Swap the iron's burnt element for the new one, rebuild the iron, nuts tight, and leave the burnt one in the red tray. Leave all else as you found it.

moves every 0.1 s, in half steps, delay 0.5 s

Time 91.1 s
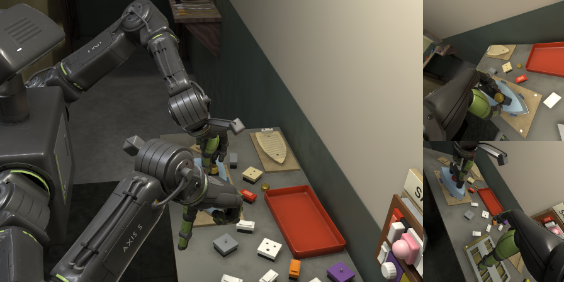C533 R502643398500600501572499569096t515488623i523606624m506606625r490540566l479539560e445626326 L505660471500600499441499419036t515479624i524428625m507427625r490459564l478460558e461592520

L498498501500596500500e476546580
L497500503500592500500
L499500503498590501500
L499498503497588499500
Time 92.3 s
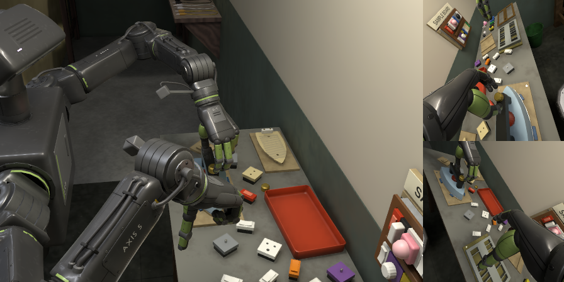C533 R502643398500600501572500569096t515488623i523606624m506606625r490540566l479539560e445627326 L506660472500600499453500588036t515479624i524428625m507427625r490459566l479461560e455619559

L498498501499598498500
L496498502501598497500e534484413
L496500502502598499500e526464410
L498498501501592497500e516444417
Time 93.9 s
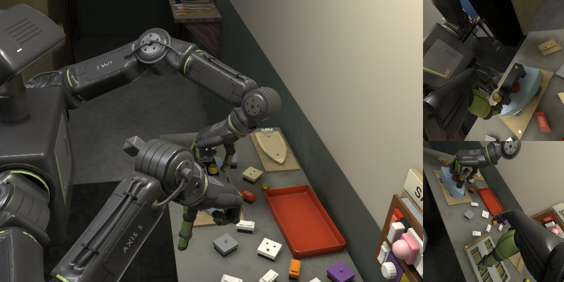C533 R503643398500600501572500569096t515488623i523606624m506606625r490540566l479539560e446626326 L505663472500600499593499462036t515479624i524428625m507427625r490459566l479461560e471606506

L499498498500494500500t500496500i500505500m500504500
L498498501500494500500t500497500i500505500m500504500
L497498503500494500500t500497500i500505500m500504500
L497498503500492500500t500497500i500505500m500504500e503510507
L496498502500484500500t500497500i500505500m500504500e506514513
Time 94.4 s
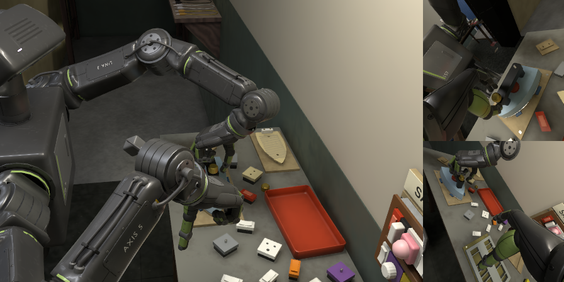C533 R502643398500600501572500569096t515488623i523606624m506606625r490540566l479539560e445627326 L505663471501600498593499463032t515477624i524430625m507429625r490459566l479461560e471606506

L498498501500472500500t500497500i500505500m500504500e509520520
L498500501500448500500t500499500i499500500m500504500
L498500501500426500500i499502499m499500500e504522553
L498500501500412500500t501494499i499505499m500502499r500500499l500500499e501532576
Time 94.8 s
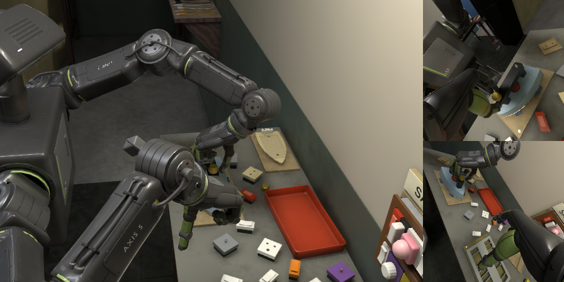C533 R503643398500600501572500569096t515488623i523606624m506606625r490540566l479539560e445627326 L505663471501600499594499467023t515473624i524436625m507434625r490459566l479461560e471606506

L499498503499404498500t501488497i499508498m500504498r500500497l500500497e495536594
L499498503500400500500t502484495i499510497m500507497l501500497e485534600
L499498503500398500500t501486496r500500497e473526602
L498498501500398500500t502486496i498511497m499507497r500500497l501499498
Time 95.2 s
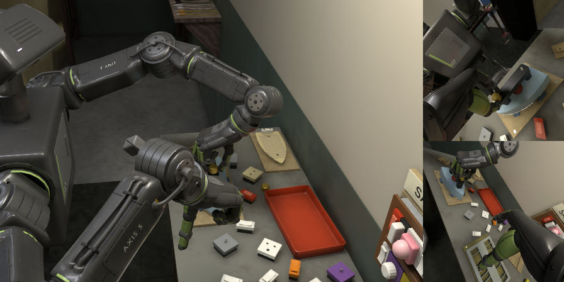C533 R502643398500600501572500569096t515488623i523606624m506606625r490540566l479539560e445626326 L505663471501600499599499490018t515471624i524438626m507438625r490459566l479461560e472610512

L498498501500398500500l500500498
L498496501500398500500r500500497l500500498e444462571
L498498501499398498500t502487496i498509497m500506498r500500497l500500498
L498498501497402499500t502485496i498510497l500499498e440436537
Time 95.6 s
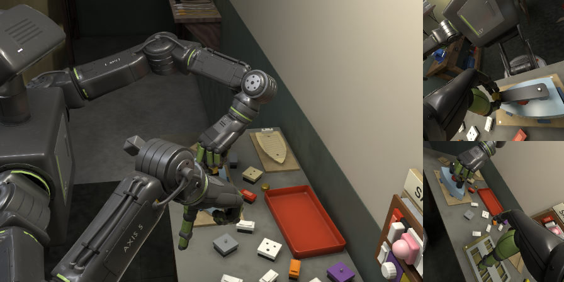C533 R503643398500600501572499569096t515488623i523606624m506606625r490540566l479539560e445627326 L506663471501600499577500564015t515469624i525439626m506438625r490459563l479461557e469618536

L498496501497404499500r500499497l500499498
L498496501498408501500l500499498e445398478
L497498499498414501500
L497498499500422500500r499499499l500499499e447376403
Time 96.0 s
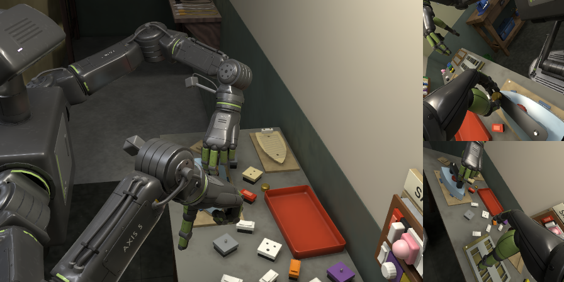C533 R502643399500600501572500569096t515488623i523606624m506606625r490540566l479539560e445627326 L506663472501600500519500598015t515470624i525440626m506439624r490460561l479461555e461614549

L496498500500434500500
L496498500500442500500
L498498501500444500500e455434373
L498496501501442502500e466458393
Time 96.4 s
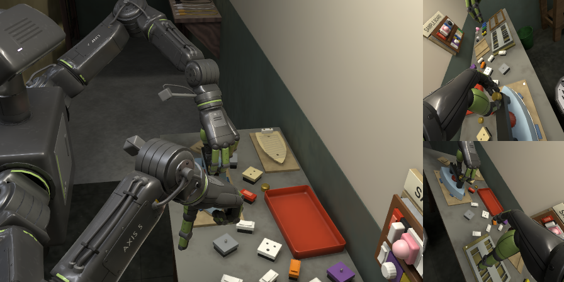C533 R502643398500600501572500569096t515488623i523606624m506606625r490540566l479539560e445627326 L506663472501600500443501582015t514470624i525440626m506439625r490459557l478459552e446590548

L498496501501438502500e477476412
L498498501500436500500e486488428
L497498499500426500500e501500447
L497498499500412500500e524512465
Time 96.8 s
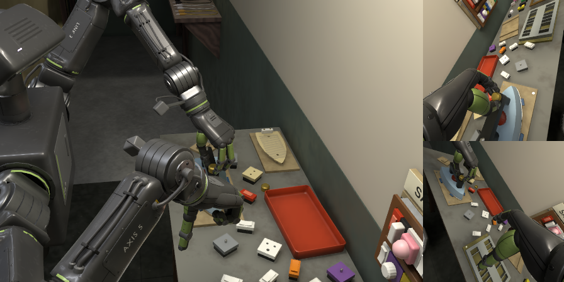C533 R503643398500600501572500569096t515488623i523606624m506606625r490540566l479539560e445627326 L506662472502600499414502550015t513470624i525440626m506439625r490458556l478458551e438574529

L499498498500402500500e548524479
L499498498501400502500t504486496i497511496m500507497r500499499e567538488
L499498498501400502500e577552492
L499498498500400500500e585562495
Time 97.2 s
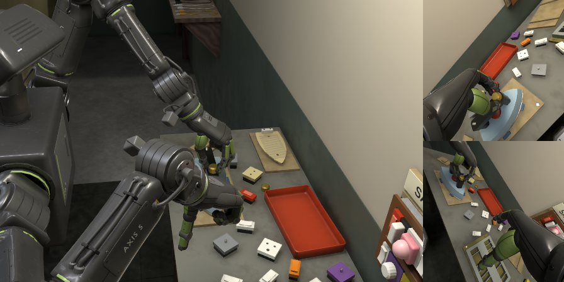C533 R502643398500600501572500569096t515488623i523606624m506606625r490540566l479539560e445627326 L506662472502600499400502500015t514469624i525440626m506438625r490458556l478458551e432567507

L499498498498400501500e588574501
L501498497498400501500e584584502
L499498498498398501500e579594505
L499498498498398501500e572598510
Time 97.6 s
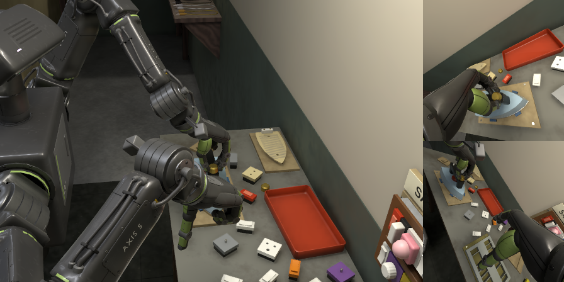C533 R502643398500600500572500569096t515488623i523606624m506606625r490540566l479539560e445627326 L506663471502600499425501434015t514470624i525440626m506439625r490458556l478458551e445575504

L500498500498410501500e553584507
L498500501499428503500e515526478
L496500502499440503500e480470443
L498498501498450501500e470460437
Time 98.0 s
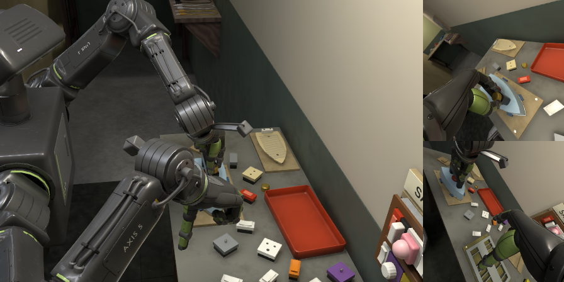C533 R502643398500600500572500569096t515488623i523606624m506606625r490540566l479539560e445627326 L505663471502600499492500400015t515470624i524440626m506439625r490457556l478458551e462592505

L498498501497460499500e477476449
L499498503497476499500t501488496i498509497m500503499e488490468
Lt501489497i498508497
hold
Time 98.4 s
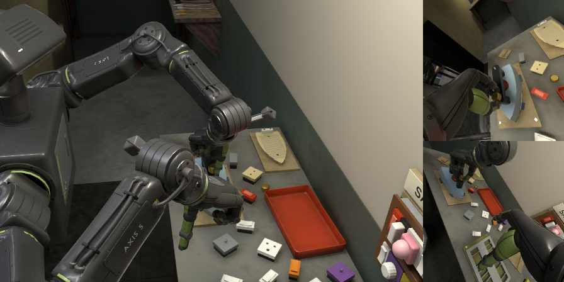C533 R503643399500600500572500569096t515488623i523606624m506606625r490540566l479539560e445627326 L505663471501600500547499412015t515470624i524440626m506439625r490457556l478458551e468601504

hold
L498490501500510500500t501493498i499505498m500502499
L498484501500522500500t500498500i500501500m500501500e500498511
L498482501500542500500t500502500i500499500m500499500e503498527
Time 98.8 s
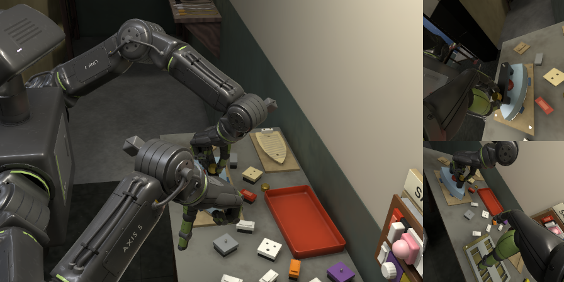C533 R502643398500600501572500569096t515488623i523606624m506606625r490540566l479539560e446627326 L505663471501600499571498430016t515470624i524440626m506439625r490457556l478458551e463595493

L498486501500560500500t500504500i500497500m500497500e506500539
L498492501500576500500t500507500i500492500m500493500r500500501l500500501e513508553
L498498501500590500500t500507500i500489499m500490500r500500503l501502503e517522569
L499498503499596498500r500501503l501502505
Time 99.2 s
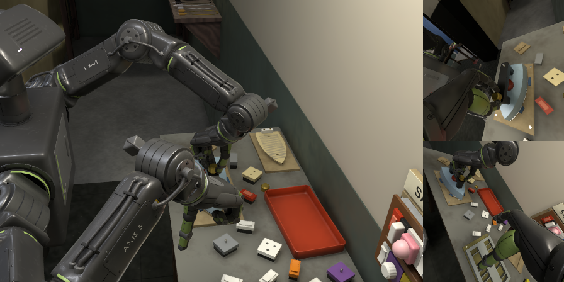C533 R503643398500600501572500569096t515488623i523606624m506606625r490540566l479539560e446627326 L505662471501600499567499426016t515470624i524439626m506438625r490457556l478458551e463594494

L499498503499596498500i500496500r500502506l500501503e480476550
L498496501499598498500r500501504l500500502
L496498502500598500500r500500504l500500502
L496498502500596500500r500500502
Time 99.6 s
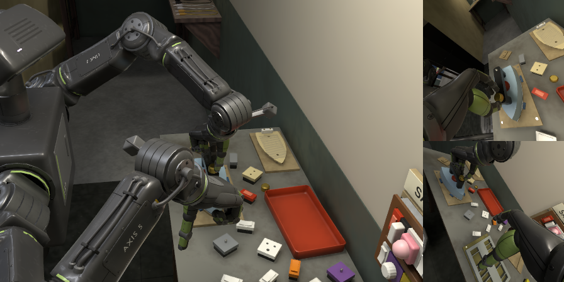C533 R502643398500600501572499569096t515488623i523606624m506606625r490540566l479539560e445626326 L505660471500600499533499405024t515474624i524435626m506435625r490457556l478458551e464595502

L499498503499596498500r500500502l500500502
L499500503499596498500r500500502
L497500503500596500500r500500502l501500502e478526590
L496500502500598500500
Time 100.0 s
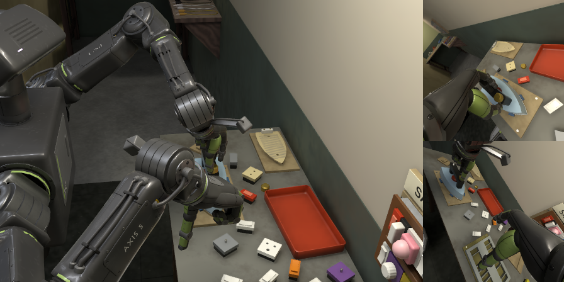C533 R502643398500600501572499569096t515488623i523606624m506606625r490540566l479539560e445627326 L505660471501600499460499408036t515479624i524427626m506428625r490459562l478460555e462593515

L498498501500596500500r500501501
L499498503498594501500l500501501e479550572
L499500503498590501500
L499500503500588500500
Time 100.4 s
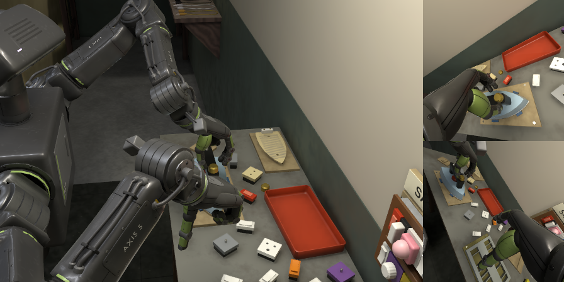C533 R502643398500600501572499569096t515488623i523606624m506606625r490540566l479539560e445627326 L506660471501600499409500459037t515479624i524427626m506427625r490459565l478460558e458594534

L499500503500586500500
L501498502499588498500e523594518
L501498502499590498500e539608498
L500502504500594500500
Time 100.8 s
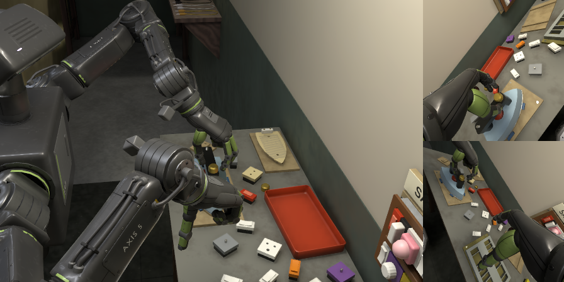C533 R502643398500600501572500569096t515488623i523606624m506606625r490540566l479539560e445627326 L505660472500600500405500531037t515479624i524427626m506427625r490460566l479461559e454604552

L499500503500598500500
L498498501500598500500
L497498499500600500500
L498498501499600498500e546504421
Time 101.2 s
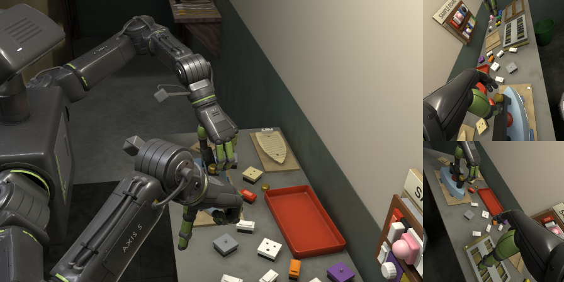C533 R502643398500600501572499569096t515488623i523606624m506606625r490540566l479539560e445627326 L506660471501600500444501583037t515479624i524427626m506427625r490460566l478461560e455619559

L496498502499598498500
L496498502501598497500e534478413
L496500502502598499500e525454413
L498498501502592499500e514440417
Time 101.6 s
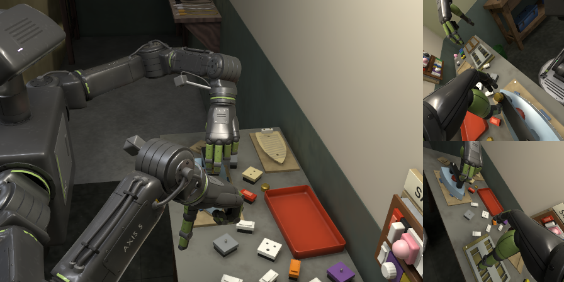C533 R503643398500600501572500569096t515488623i523606624m506606625r490540566l479539560e445627326 L506660472500600499512501599037t515479624i524427626m506427625r490460566l478461560e464632551

L498498501499582498500e502422425
L498498501499574498500e487406425
L500498504501570497500e481410421
L500502504499568498500e479432426
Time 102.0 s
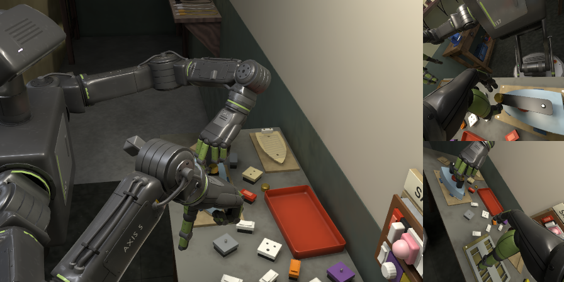C533 R503643398500600500572500569096t515488623i523606624m506606625r490540566l479539560e445627326 L505660471500600498577501564037t515479624i524427626m506427625r490460566l478461560e473631533

L497508503500556500500e486462447
L497512503500538500500e495490474
L499510503500522500500
hold
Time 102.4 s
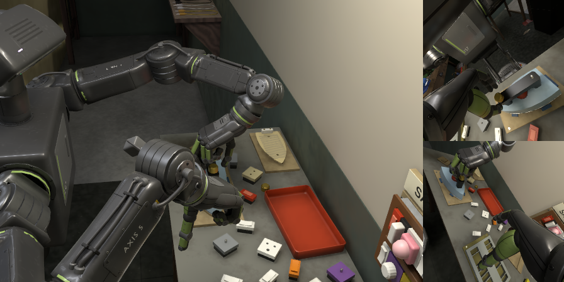C533 R503643398500600500572500569096t515488623i523606624m506606625r490540566l479539560e445627326 L505660471500600498600500506037t515479624i524427626m506427625r490460566l478461560e474615517

hold
Lt500499500i500503500m500501500
L497500503500498500500t500495500i500507500m500505500
L497500503500496500500
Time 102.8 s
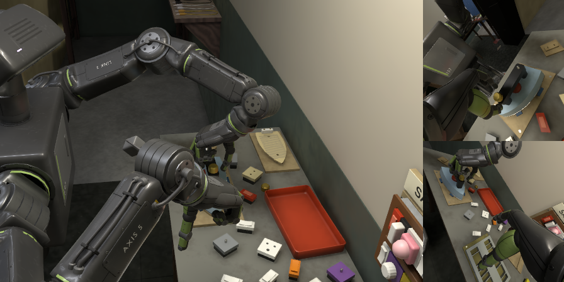C533 R502643398500600501572500569096t515488623i523606624m506606625r490540566l479539560e445627326 L505662471501600499594499465037t515479624i524427626m506427625r490460566l478461560e470605506

L497500503500494500500t500495500i500507499m500505500
L496498502499494498500t500496500i500507499m500505500
L498498501499494498500t500496500i500506500m500505500e503508507
L498498501500492500500t500496500i500504500m500505500
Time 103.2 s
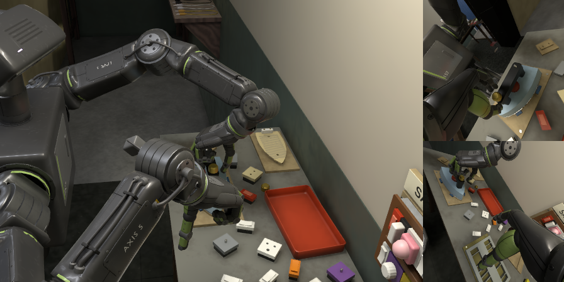C533 R502643398500600501572500569096t515488623i523606624m506606625r490540566l479539560e446627326 L505663471501600499592499462035t515478624i524429626m506428625r490460566l478461560e471606505

L499498503500484500500t500496500i499499500m500505500
L498498501500470500500t500501500m500505500e507518521
L498498501500446500500t501496499i499504499m500502499
L499500503500426500500t501490497i499509498m500504497r500500498l501499498e505526557
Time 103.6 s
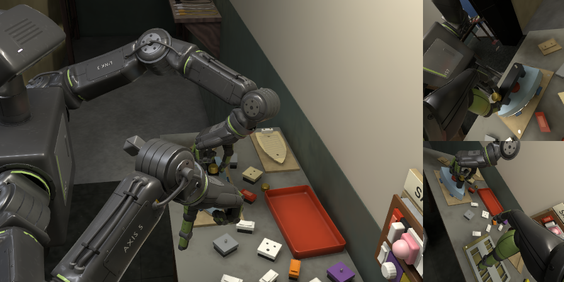C533 R502643398500600501572500569096t515488623i523606624m506606625r490540566l479539560e445627326 L505663471501600499594498466020t515472624i524438625m506436625r490460566l478461560e471606507

L499500503500410500500t501485495i499510497m500506496r500500497e501530578
L499498503500400500500t502484495i499510497m500507497r500500497l501500497e494540596
L499498503500398500500r500500497l501500497e483534601
L499496503499398498500i498509497r500500497e471522602
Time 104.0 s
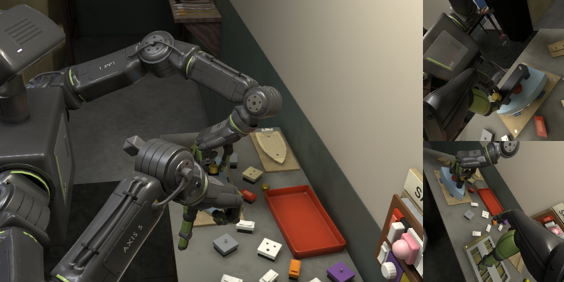C533 R502643398500600501572499569096t515488623i523606624m506606625r490540566l479539560e445627326 L505663471501600499600499490018t515471625i524437626m506438626r490460566l478461560e472610512

L497496503499398498500t502486496r500500497l500500498
L497498503497398499500r500500497l500500498e450482585
L499498503497398499500
L499496503499398498500t503486496r500499497l500499498e439448555
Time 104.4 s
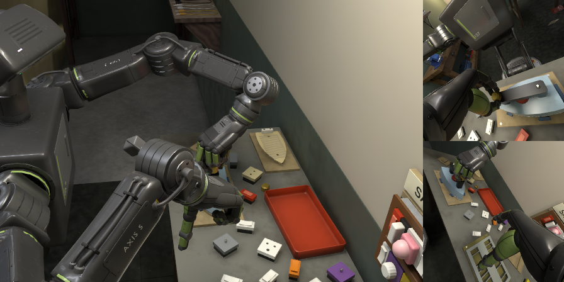C533 R503643398500600501572500569096t515488623i523606624m506606625r490540566l479539560e445627326 L506663471501600500586500550015t514469624i525439625m506438625r490460563l479461557e472615525

L496496502500400500500
L496498502499402498500e441410504
L498498501499408498500r500499499l500499498
L496496500499412498500e440372428
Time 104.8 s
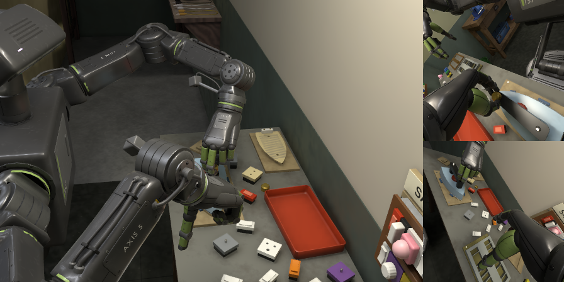C533 R502643398500600501572500569096t515488623i523606624m506606625r490540566l479539560e445627326 L506663472501600500518500598015t514469624i524439625m506438625r490460560l479461554e461614549

L496496500498420501500
L496498500498432501500r499499499e444388372
L496496502500438500500
L496496502503440501500e455438373
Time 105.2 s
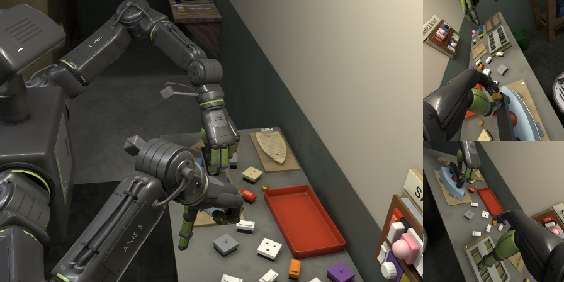C533 R503643398500600501572500569096t515488623i523606624m506606625r490540566l479539560e445627326 L506662472501600500454501589015t515470624i524439625m506439625r490459558l479460553e451602553

L496496502503436501500e469466400
L496496502500434500500e478480416
L496498502500430500500e490492432
L498500501502418499500e513506455
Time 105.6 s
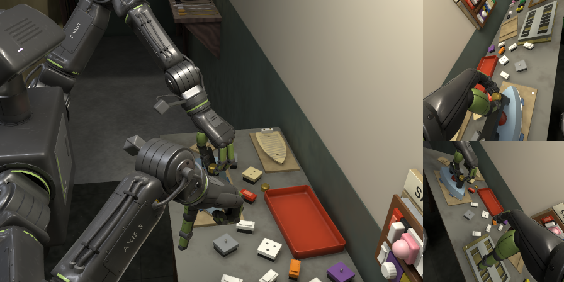C533 R503643398500600501572500569096t515488623i523606624m506606625r490540566l479539560e445627326 L506662472501600499414502551015t514470624i524440625m506439625r490458557l478459551e439577533

L498500501502406499500e536518473
L498498501501406502500e552528484
L500498500501416502500e559536490
L497500499501436502500e550532495
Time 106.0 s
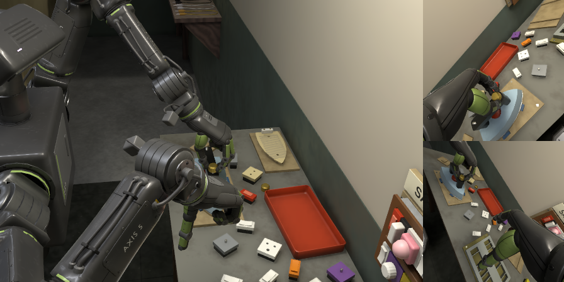C533 R502643398500600501572500569096t515488623i523606624m506606625r490540566l479539560e445627326 L506662471501600499400501499015t515469624i524439625m506439625r490458556l478459551e431567507

L497500499500460500500e537524499
L498494501500482500500e522514506
L498492501
L498494501500500500500e505504507
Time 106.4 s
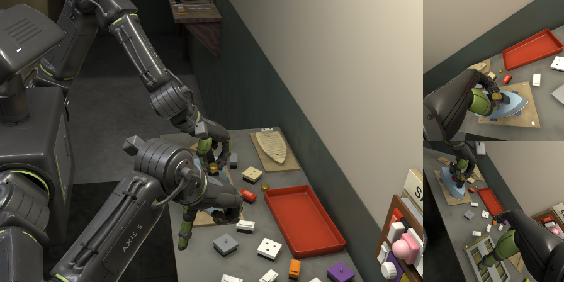C533 R502643398500600501572500569096t515488623i523606624m506606625r490540566l479539560e445627326 L506662471502600499423501436015t515470624i524439625m506439625r490458556l478459551e441572503

hold
L499498503
hold
L498496501
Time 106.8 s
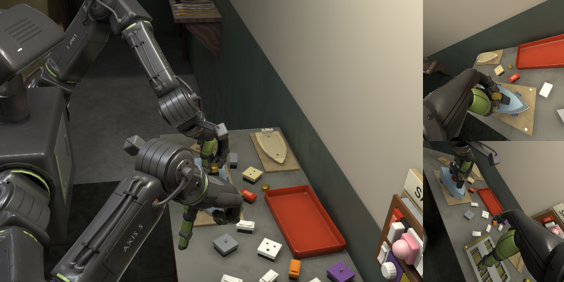C533 R502643398500600501572500569096t515488623i523606624m506606625r490540566l479539560e445626326 L506662471502600499436500423015t515470624i524439625m506439625r490458556l478459551e446575504

L498492501
L496488502e504504509
Le507504510
L499496503
hold
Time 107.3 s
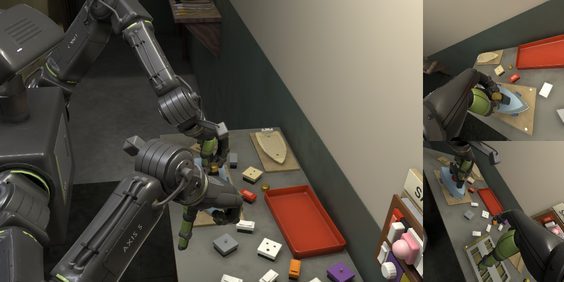C533 R502643398500600501572500569096t515488623i523606624m506606625r490540566l479539560e445627326 L506662471501600499436500423015t515470624i524439625m506439625r490458556l478459551e446576505

hold
L499496512500504500500
L498494525500510500500e502504539
L496492545500520500500t500485496r500499499l500499500e503512577
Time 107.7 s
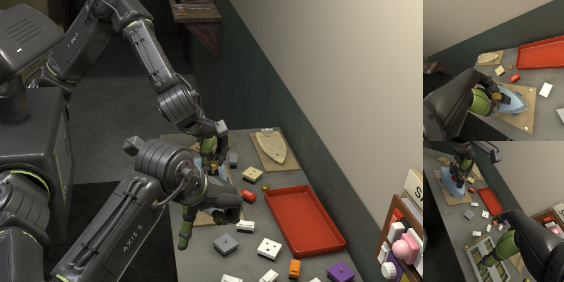C533 R502643398500600501572500569096t515488623i523606624m506606625r490540566l479539560e445626326 L505660471501600499436500423015t515470624i524439625m506439625r490458556l478459551e447576507

L495492563500528500500e499518603
L497494582500536500500e482518617
L495496594500542500500e463522625
L493498599500544500500e456542639
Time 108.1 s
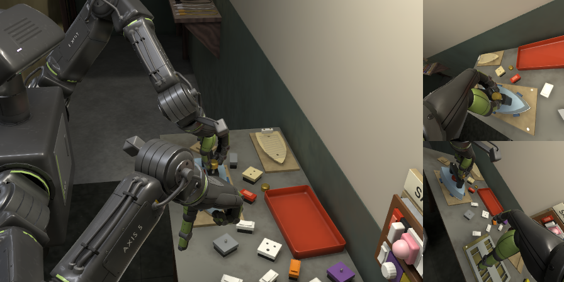C533 R502643398500600501572499569096t515488623i523606624m506606625r490540566l479539560e445627326 L505659473501600499434500425015t515470624i524439625m506439625r490458556l478459551e447576511

L495500598500544500500e451560642
L497504597500544500500e447578633
L495512594500542500500e443590619
L496530576500534500500e454588590
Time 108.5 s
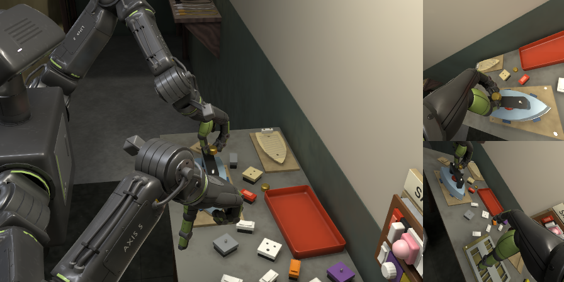C533 R502643399500600501572500569096t515488623i523606624m506606625r490540566l479539560e445627326 L505658491501600500417501445015t514470624i524439625m506439625r490457556l478458551e443580536

L496550556500526500500e469574559
L498574531502514499500e492568541
L499588513502506499500t503485496
L498586505
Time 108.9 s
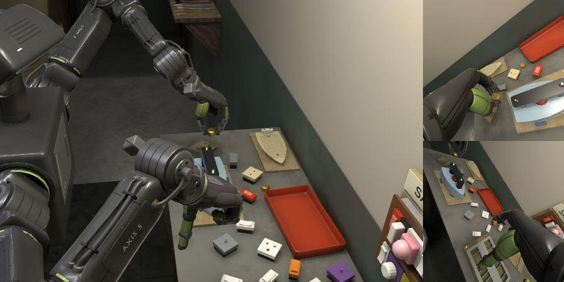C533 R502643398500600501572499569096t515488623i523606624m506606625r490540566l479539560e445627326 L505659510501600500404501471015t514470624i524439625m506439625r490457556l478458551e435592559

L498574501
L497556499e516542506
L497536499
L499524503
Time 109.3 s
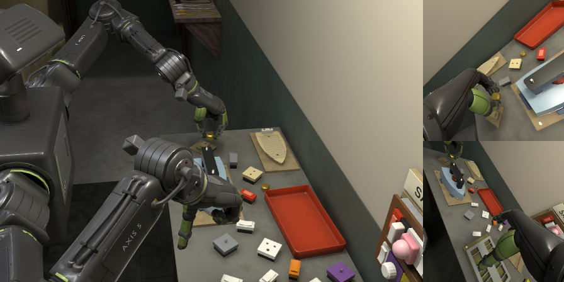C533 R502643399500600501572500569096t515488623i523606624m506606625r490540566l479539560e445627326 L505675521501600501401501488015t514470624i524439625m506439625r490457556l478458551e429612575

L500516500
L498508501
hold
L498500501
